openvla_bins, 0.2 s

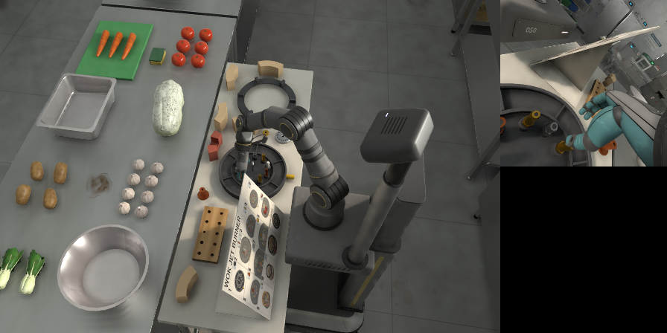R -25 32 1738, 1 56 83, -23 81 -54, 40, tips 13 13 105, 17 66 106, 3 66 105. Base. Camera 1560, -1 -56 -83

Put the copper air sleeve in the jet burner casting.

84 137 124 128 136 139 132 128 128 128 128 128 128 128 128 128 128 128 128
